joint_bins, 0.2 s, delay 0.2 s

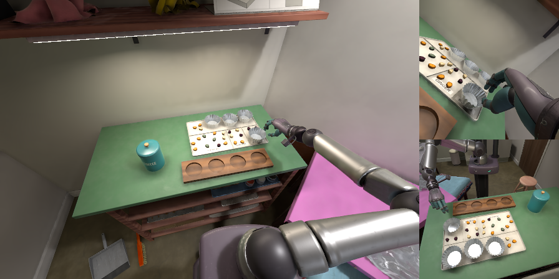R joints 82 74 73 93 -10 19 -71, 613 -201 121, 43 20 -88, 80 38 47, 20, tips 15 29 124, 24 64 125, 6 64 126, -10 40 66, -21 39 60. Torso joints 682. Base. Camera 21 148 727, 67 -3 -74, -5 -100 0

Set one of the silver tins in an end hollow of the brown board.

128 125 129 128 129 129 130 53 128 128 128 128 128 128 128 128 128 128 128 128 128 128 128 118 128 128 128
